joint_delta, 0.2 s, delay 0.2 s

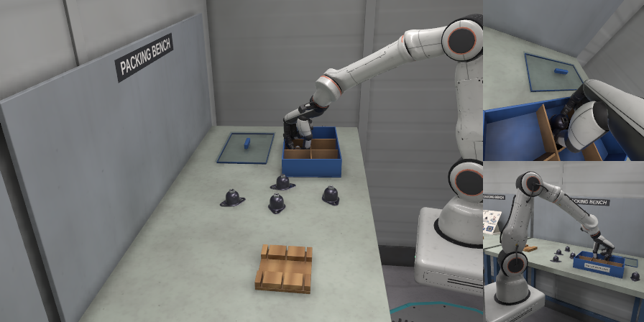R joints 20 6 114 -23 29 16, 609 -204 32, 0 0 -100, 86 -51 0, 21, tips 21 37 176, 21 94 178, 9 64 89, -15 60 79, -31 60 72. Torso joints 375. Base. Camera 218 1177 655, 37 -83 -42, -92 -38 -6

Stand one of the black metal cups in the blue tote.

R500501502498496505503t500498500i500501500m500500500r500500499l501499501 B500500500
